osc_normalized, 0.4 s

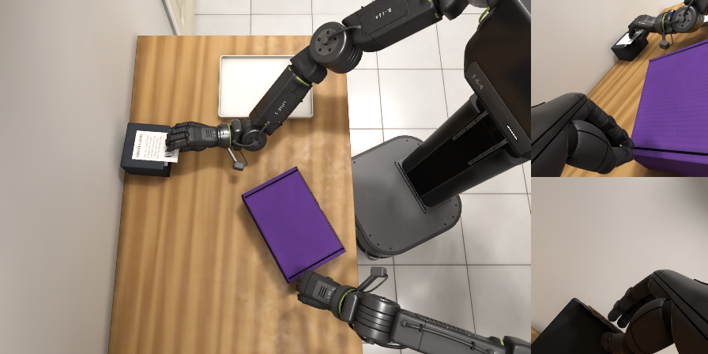R 728 -300 76, 84 -27 -47, 45 -15 88, 13, tips 13 26 105, 18 51 106, 3 52 106, -10 52 102, -23 54 92. L 569 134 138, -1 -12 -99, -67 73 -9, 0, tips 12 -35 104, 18 -43 106, 4 -41 105, -10 -42 102, -23 -44 92. Base. Camera 666 109 1056, -11 -24 -96, -90 43 0

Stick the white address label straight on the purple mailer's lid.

[0.000, 0.000, 0.000, 0.000, 0.000, 0.000, 0.99, 0.001, 0.035, 0.000, 0.001, -0.019, 0.000, 0.000, -0.042, 0.001, 0.000, -0.036, 0.000, -0.003, -0.036, 0.000, 0.000, 0.000, 0.000, 0.000, 0.000, 0.000, 0.99, 0.000, 0.000, 0.000, 0.000, 0.000, 0.000, 0.000, 0.000, 0.000, 0.000, 0.000, 0.000, 0.000, 0.000, 0.000, 0.000, 0.000, 0.000]
